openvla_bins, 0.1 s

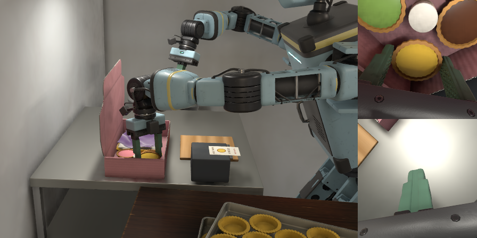R -6 -148 1565, -29 96 0, -80 -24 55, 0. L -91 111 1222, 6 97 25, 77 -20 60, 64. Base. Camera 580, 3 -94 -35

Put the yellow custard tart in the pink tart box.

128 128 128 128 128 128 0 128 130 129 128 128 128 148 128 128 128
